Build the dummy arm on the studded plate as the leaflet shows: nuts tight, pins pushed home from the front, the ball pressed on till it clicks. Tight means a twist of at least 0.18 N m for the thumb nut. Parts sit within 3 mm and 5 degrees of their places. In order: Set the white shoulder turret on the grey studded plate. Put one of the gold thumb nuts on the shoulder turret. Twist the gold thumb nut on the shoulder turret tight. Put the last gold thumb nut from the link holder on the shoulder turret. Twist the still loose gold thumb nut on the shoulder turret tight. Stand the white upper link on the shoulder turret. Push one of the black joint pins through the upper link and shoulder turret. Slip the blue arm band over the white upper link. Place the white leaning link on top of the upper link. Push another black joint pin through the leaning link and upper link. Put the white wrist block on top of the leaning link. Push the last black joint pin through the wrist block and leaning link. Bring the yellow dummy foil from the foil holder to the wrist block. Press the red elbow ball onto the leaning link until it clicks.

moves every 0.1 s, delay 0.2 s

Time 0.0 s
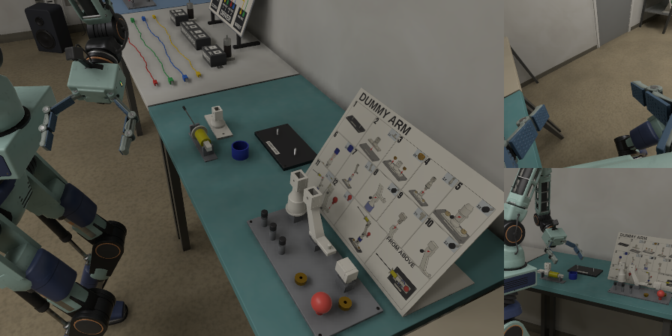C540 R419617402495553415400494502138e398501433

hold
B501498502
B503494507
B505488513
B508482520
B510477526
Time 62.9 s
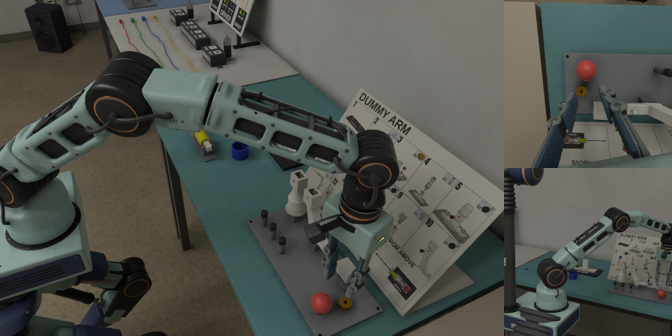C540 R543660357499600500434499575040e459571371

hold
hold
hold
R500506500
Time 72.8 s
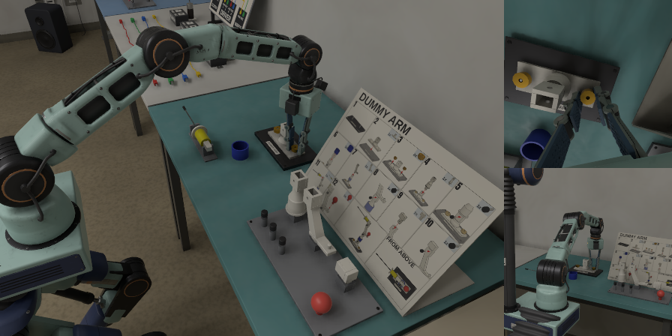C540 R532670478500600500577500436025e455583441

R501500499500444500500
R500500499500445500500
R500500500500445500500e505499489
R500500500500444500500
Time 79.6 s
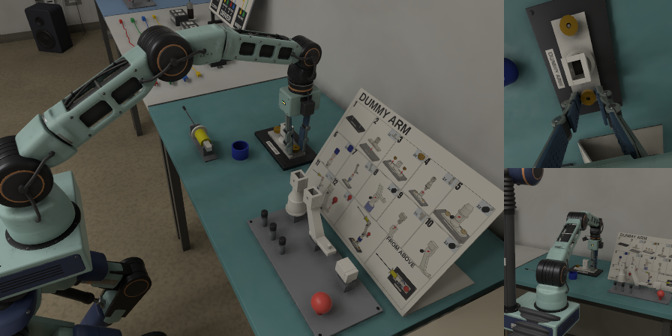C540 R532670478500600500586500552030e457582436

R500499500500445501500
R500500500500445500500
R499500500500445500500
R500500500500444500500
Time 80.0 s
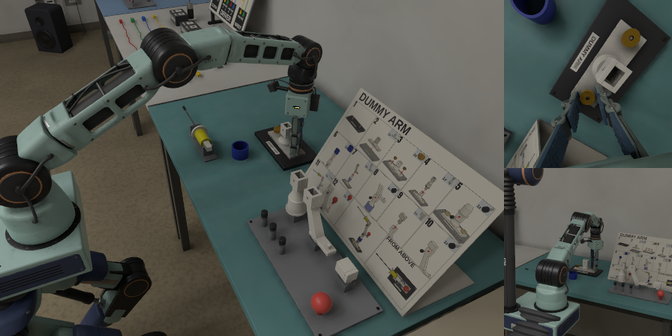C540 R533670479500600500519500598030e460583432

R501500500500445500500
R500500500500445501500
R500500500500444501500
R500501500500445500500
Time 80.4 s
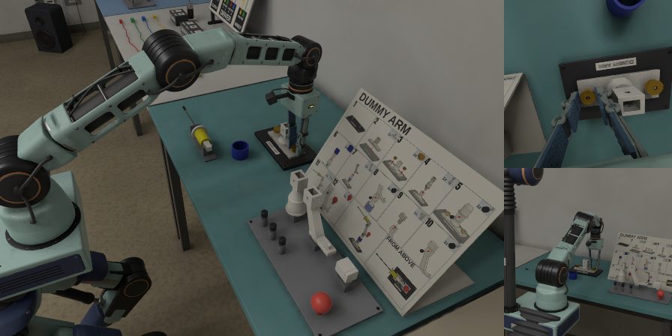C540 R533670479500600500440500580030e462583429

R500500500500445500500
R500500500500445500500
R500500499500445500500
R500500500500444500500
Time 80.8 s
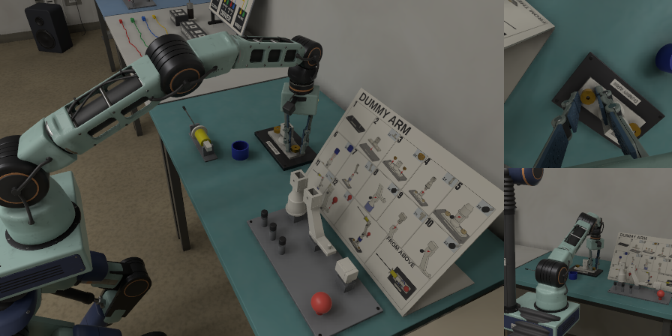C540 R532670479500600500400500509030e464585427

R500500500500445500500
R500501500500444500500
R500500500500445500500
R500500500500445500500e505505492
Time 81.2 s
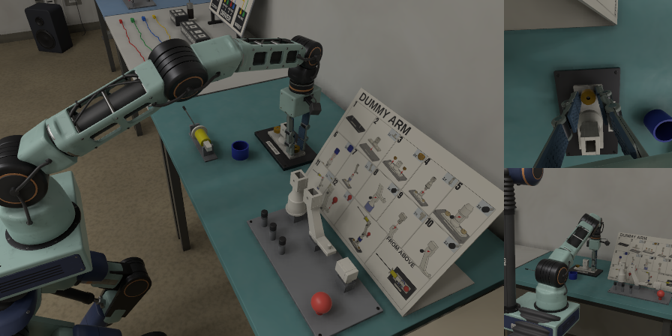C540 R532670478500600500426500433030e465586424

R500500500500445500500
R500500500500449500500
R500500501500467500500
hold
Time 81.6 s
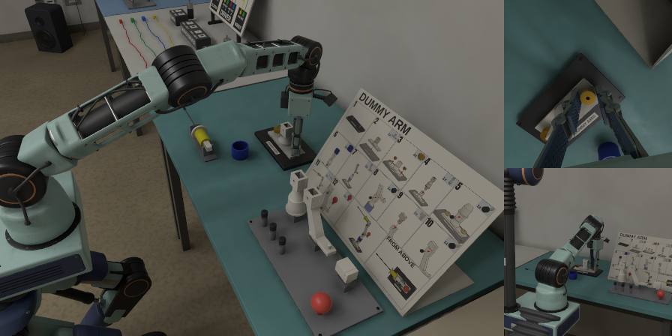C540 R532670478500600500499500400030e467588421

hold
R500500500
R500500500500504500486
R500500500500523500500
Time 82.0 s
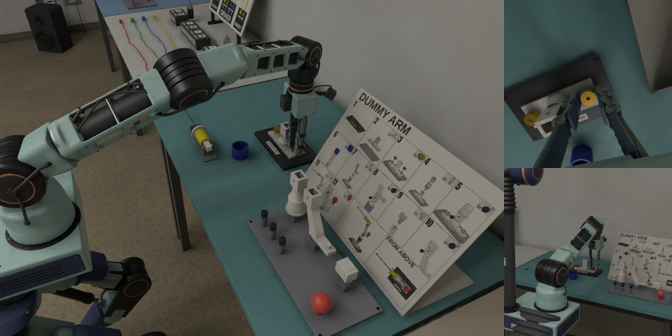C540 R532670479500600500528500404030e468588421

R500500500500544500500
R500500500500553500500
R500500500500556500500
R500500500500555500500
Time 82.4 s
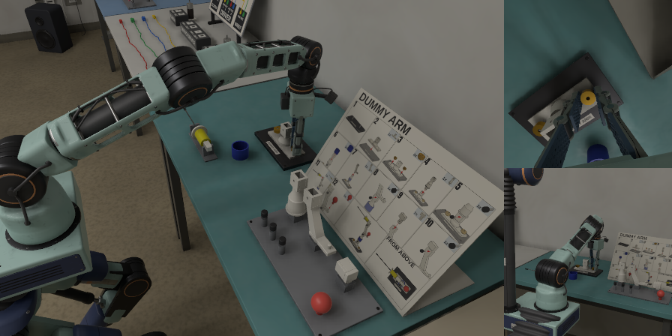C540 R532670479500600500495500400025e467588422

R500500500500556500500
R500500500500555500500
R500500500500555499500e498496503
R500500500500556500500
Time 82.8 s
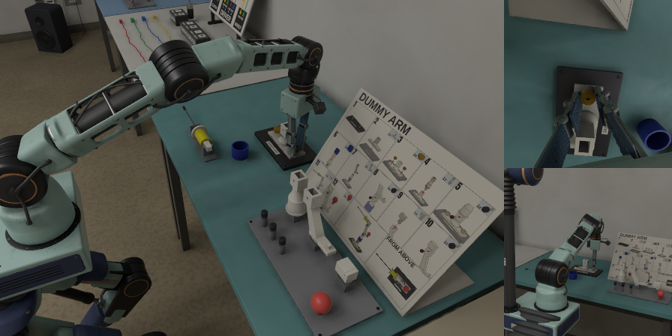C540 R532670478499600500422500437024e465586424

R500500500500555500500
R500500500500555500500
R500500501500555500500
R500500500500556500500
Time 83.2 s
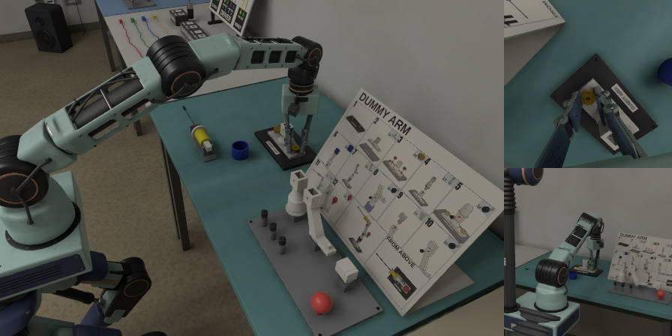C540 R532670478500600500401500515024e464584426

R500500500500555500500
R501500500500555500500
R501500500500555500500
R501500500500555500500
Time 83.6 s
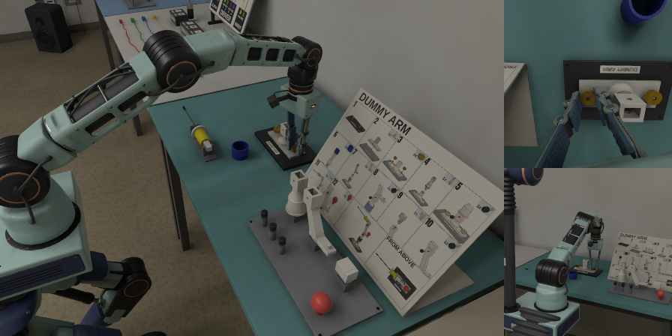C540 R532670478500600500444500583024e461583429

R500500500500555500500
R500500500500556500500
R500500500499556500500
R500500500499555500500
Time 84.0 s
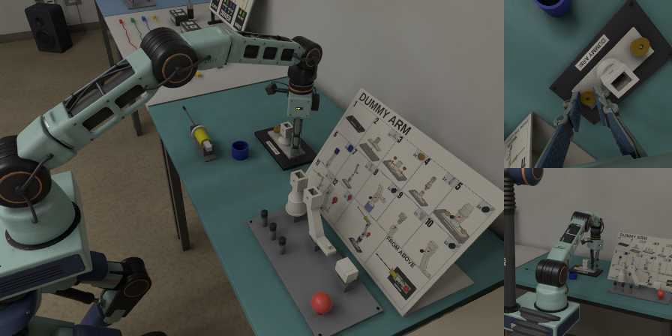C540 R532670478500600500523500597024e459582432

R500500500500555500500
R500500500500556500500
R500500500500555500500
R500500500499556500500
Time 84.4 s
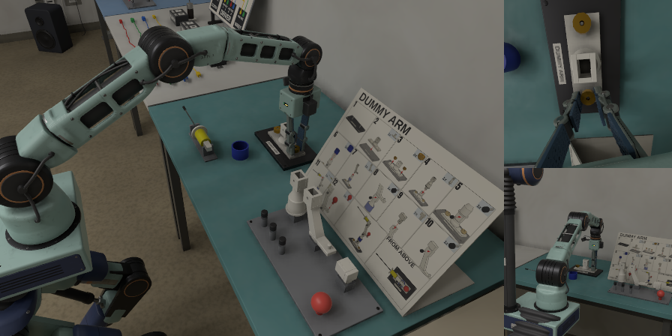C540 R532670479500600500588500548024e457582436

R500500500499555500500
R500500500500555500500e498501504
R500500500500547500515
R500500500500509500505
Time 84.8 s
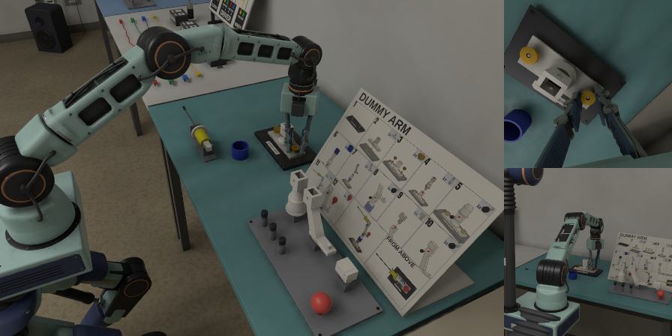C540 R532670479500600500595500468024e456583439

R500500500500468500500
R500500499500449500500
R500500500500444500500
R500500500500444500500
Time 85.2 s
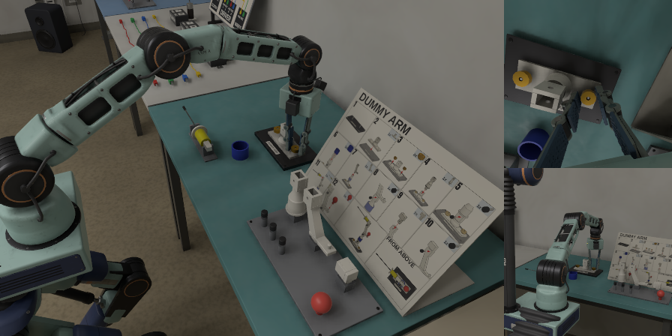C540 R532670479500600500588500453030e456583439

R500500499500444500500
R500500500500445500500
R500500500500445500500
R500500500500444500500
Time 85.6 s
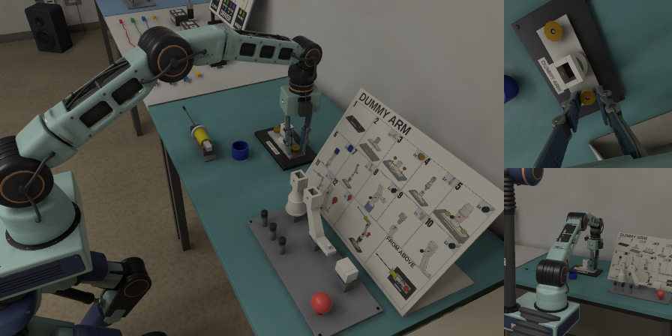C540 R532670478500600500594500534030e457583436

R500500500500445500500
R500499500500445500500
R500500500500444500500
R500500500500445500500
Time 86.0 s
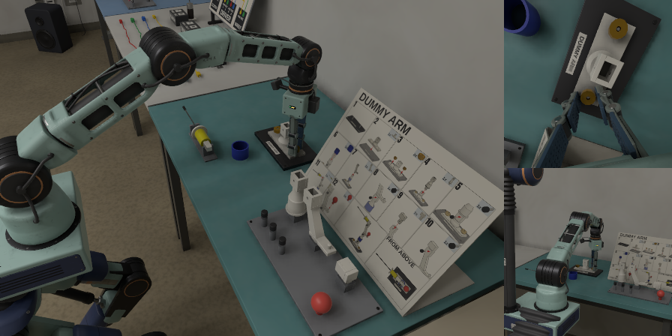C540 R532670479500600500539500592030e459582433

R500500500500445500500
R501500499500445500500
R500500500500444500500
R500500500500444500500
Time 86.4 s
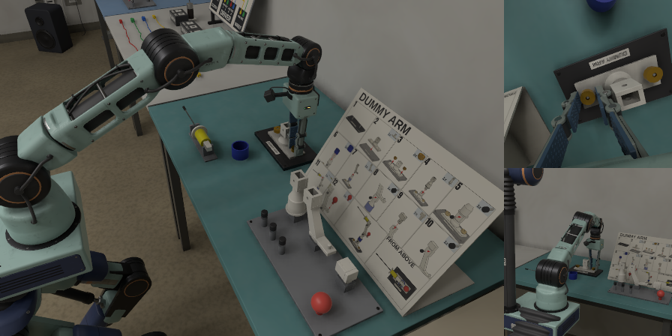C540 R532670479500600500458500591030e461583430

R500500500499445500500
R501501500499445500500e507506492
R500501501500444500500
R500500499500445500500
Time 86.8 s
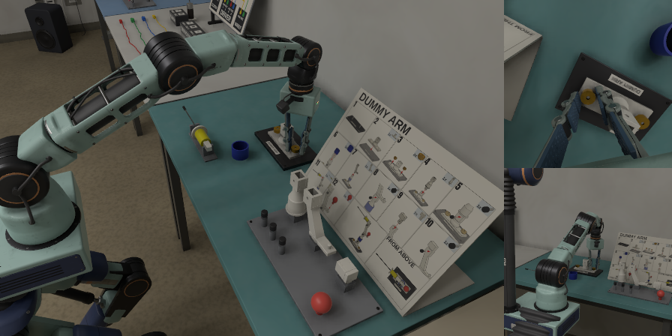C540 R532670478500600500405500530030e463584427

R499500500500445500500
R500500500500445500500
R500500500500445500500
R500500500500445500500
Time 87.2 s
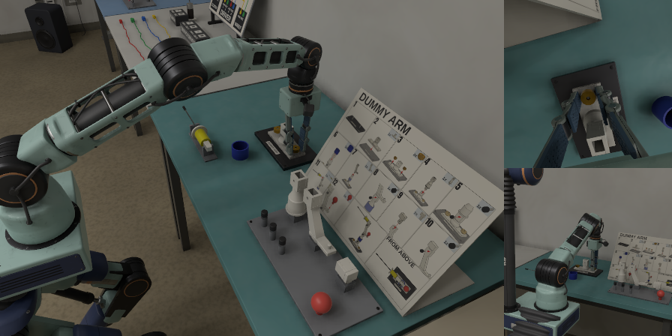C540 R532670479500600500413500450030e465585424

R500500500500445500500
R500500500500445500500
R500500500500449500500
R500500500500467500500
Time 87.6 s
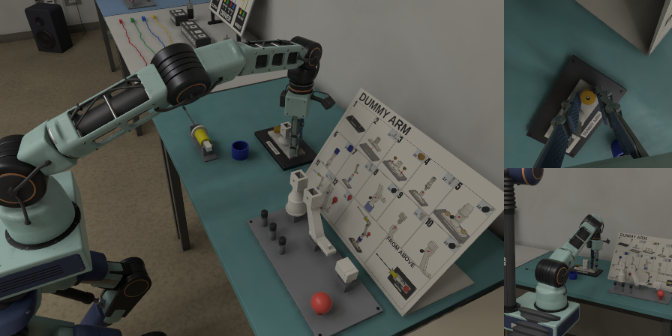C540 R532670479500600500479500402030e467587422

hold
R500500500500499500500
R500500500500500500500
hold
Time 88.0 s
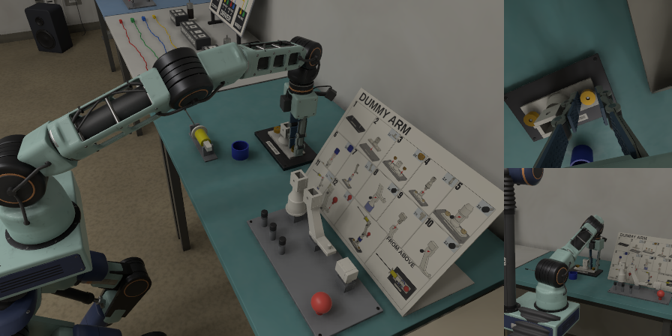C540 R532670478500600500528500404030e468588420

R500500501500504500485
R500500501500523500500
R500500500500544500500
R500500500500553500500
R500500500500555500500e497498504
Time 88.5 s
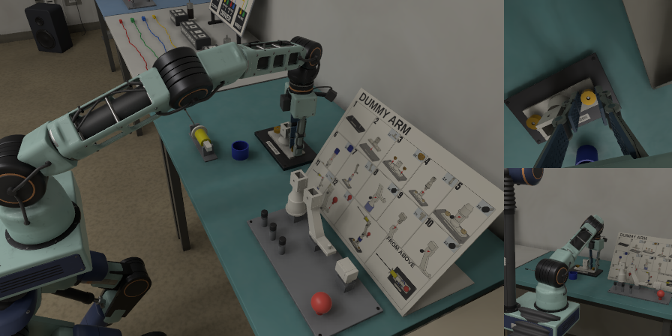C540 R532670479500600500514500401026e467588421

R500500500500556500500
R500500500500555500500
R500500500500555500500
R500500501500555500500
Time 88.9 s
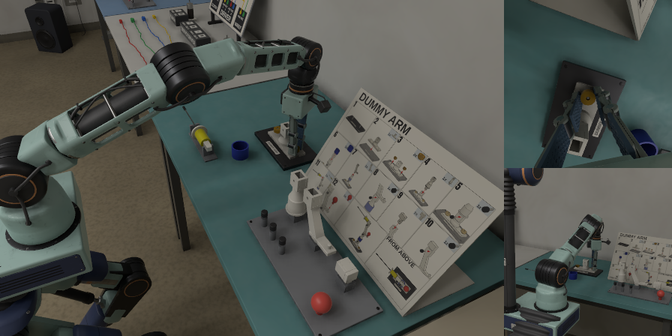C540 R532670478500600500437500422024e466586423

R500500501500556500500
R500500501500556500500
R500500501500556500500
R500500501500554500500
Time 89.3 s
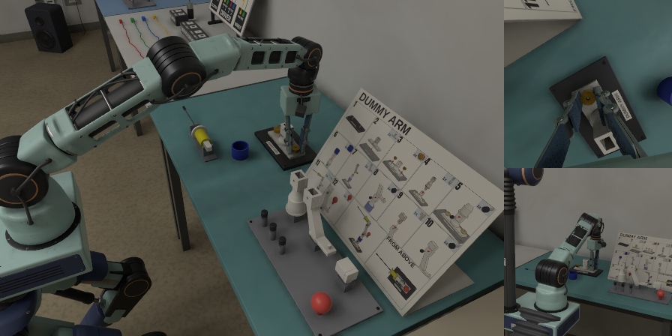C540 R532670478500600500400500493024e464585426

R500500500500555500500
R501500500500556500500
R501500500500556500500e498500505
R501500500500555500500
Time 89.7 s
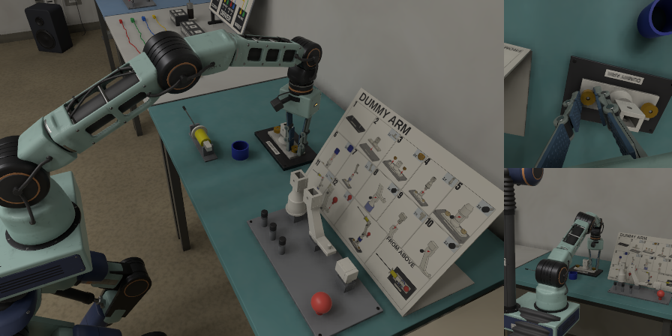C540 R532670478500600500427500569024e462583429

R501500500500555500500
R501500500500555500500
R501500500500556500500
R501500500500556500500
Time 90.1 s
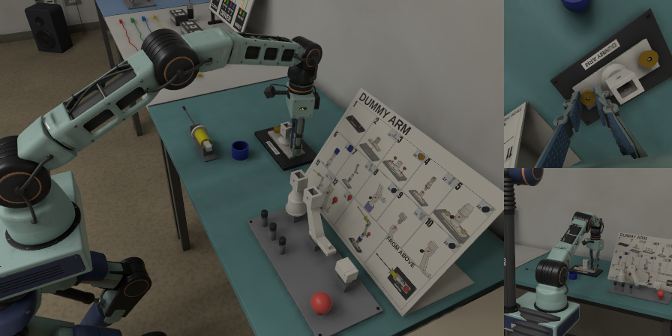C540 R532670478500600500502500600024e460583431

R500500500500555500500
R500500500499556500500
R500500500499555500500
R500500500499555500500
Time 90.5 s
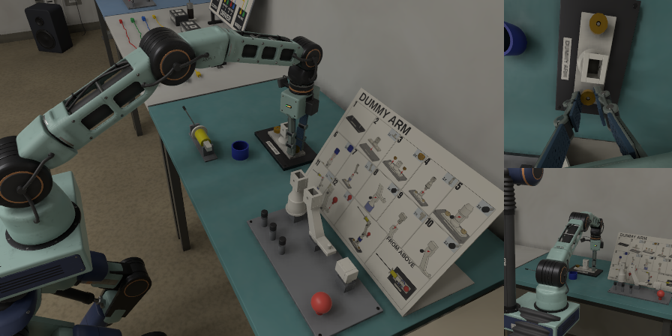C540 R532671479499600501576500565024e458583435

R500500500499555500500
R500500500499556500500
R500500500500556500500
R500500500500548500514
